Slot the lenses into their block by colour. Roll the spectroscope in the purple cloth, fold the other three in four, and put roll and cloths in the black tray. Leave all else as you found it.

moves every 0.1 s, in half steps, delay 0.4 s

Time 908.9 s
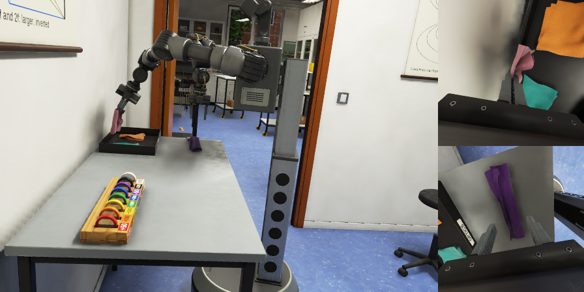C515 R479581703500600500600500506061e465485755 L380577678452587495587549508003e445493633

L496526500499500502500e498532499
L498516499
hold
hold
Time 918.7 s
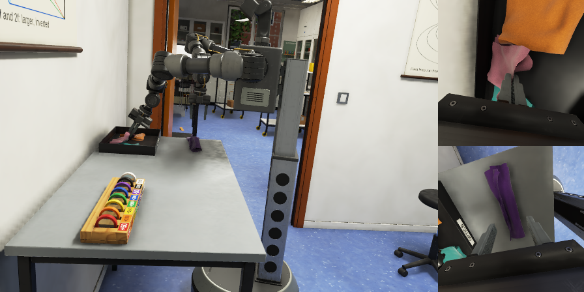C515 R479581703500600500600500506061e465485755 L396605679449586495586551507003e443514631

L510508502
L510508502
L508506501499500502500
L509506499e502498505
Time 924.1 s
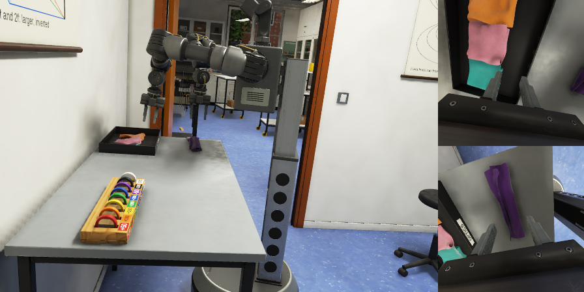C515 R479581702500600500600500506061e464485755 L421585674486599499599514509037e440493619

R499514491 L528480449501504494500e499462452
R499514491500498500505 L529480447501504494500
R499514493 L530482445499504493500
R499514493500498500500 L531482443499504493504
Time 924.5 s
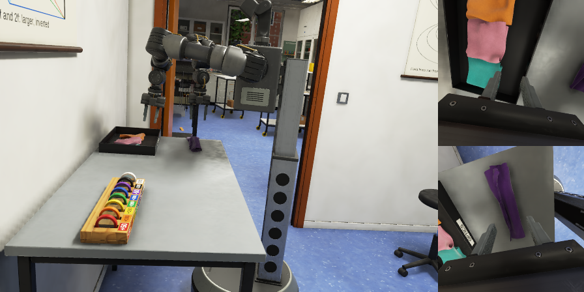C515 R479582702500600499600500506061e464486755 L423583671487599499599513508040e440491617

R498514495 L533484442501504494500
R498512495500498500504 L533486442501506494500
R499512493 L533488438500506496500
R501514494 L534490434500506496504
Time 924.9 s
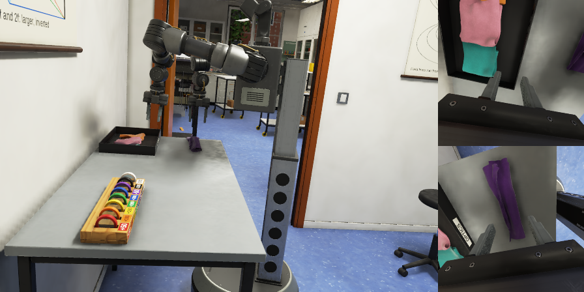C515 R479585700500600499600500508066e463489753 L429579659492600499600508505044e439485606

R500514496 L537490433500508496500
R498514495500500500504 L537490433499508497500e513484438
R500514496 L539492429499508497500
R502514496 L539492428500508496505
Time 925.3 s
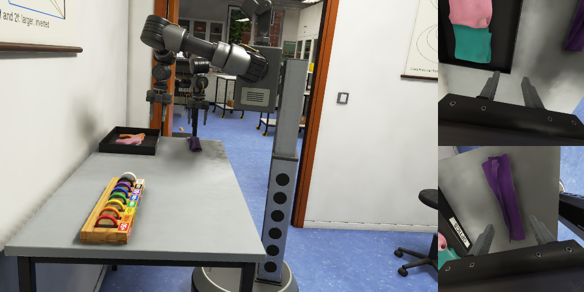C515 R478588699500600499600500509070e462492752 L436576646495600500600505501048e440483592

R500512496 L538494425500506496500
R498512495500500500503 L539494423499506497500
R500514496 L542496422499508497500
R501514498 L540498426499508497500
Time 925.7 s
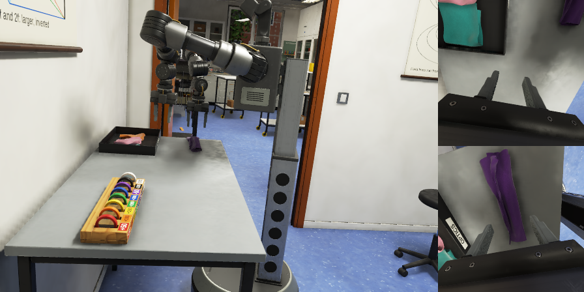C515 R478591698500600499600500509074e461495750 L444574631497600500600503495053e442480578

L526498454499504497500e522496457
L509498484499500497503
hold
hold
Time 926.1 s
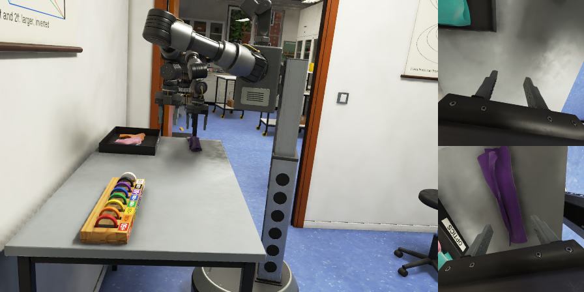C515 R478594697500600499600500509077e461498749 L453573614499600501599501489053e448480561

R500500500
hold
hold
hold
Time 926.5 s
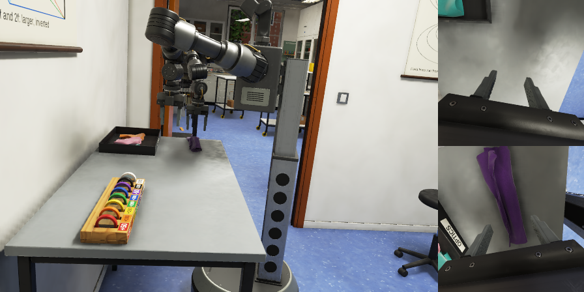C515 R478594697500600499600500509077e460499749 L455573610500600500599500489056e451480555

L501500503
R500502500
R500512500
R502524501502500501500
